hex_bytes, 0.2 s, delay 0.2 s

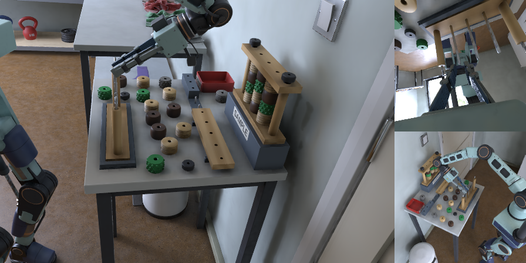R -158 367 794, -81 59 -10, 12 0 -99, 24. Camera 541, 6 57 82, 99 -11 0

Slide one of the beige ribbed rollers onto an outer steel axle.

8BC6CF7658609AFA9F9FD
